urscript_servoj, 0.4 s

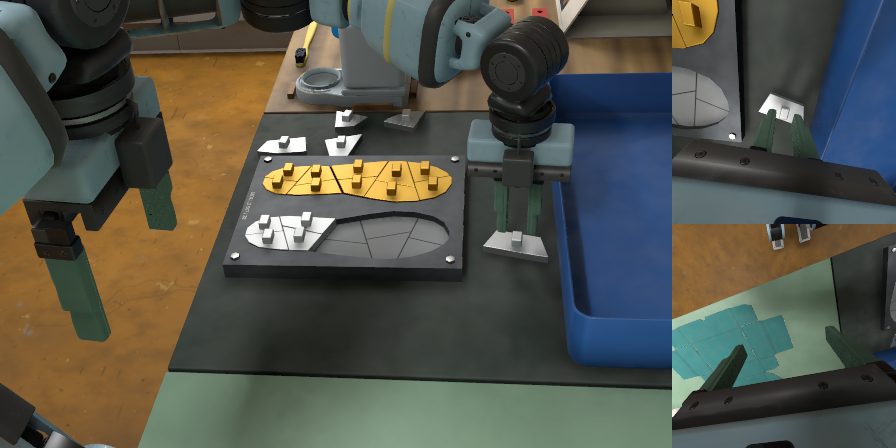R joints 145 36 -81 108 -63 105 -103, 424 -145 299, 0 0 -100, 0 100 0, 110. L joints 121 28 -102 53 98 -82 -65, 668 280 43, 0 0 -100, 100 0 0, 23. Torso joints 361. Base. Camera 715 -590 695, -23 77 -60, 97 23 -9
servoj([2.5283, 0.6299, -1.4188, 1.8814, -1.1038, 1.8326, -1.8004]) # right
rq_move(0) # right
servoj([2.1195, 0.4870, -1.7725, 0.9328, 1.7018, -1.4277, -1.1345]) # left
rq_move(202) # left
set_torso([0.361])
set_base([0.000, 0.000, 0.0000])

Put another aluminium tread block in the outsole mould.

servoj([2.0909, 0.4832, -1.7704, 0.9245, 1.6880, -1.4031, -1.1444]) # left
set_base([0.000, 0.000, -0.0001])
